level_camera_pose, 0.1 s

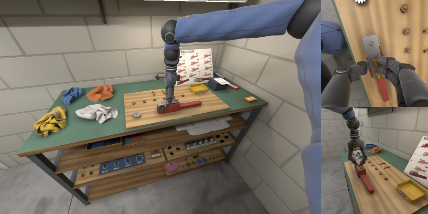R 56 407 623, 0 100 1, 2 -1 100, 14, tips 0 -18 177, 15 18 178, -15 20 179. Camera 511, 0 60 80, 100 0 0
R514602406500600501502499600014t500500500i500500500m500500500

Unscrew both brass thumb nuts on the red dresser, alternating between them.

R514602406500600501502499600000t500506497i500496499m500493498
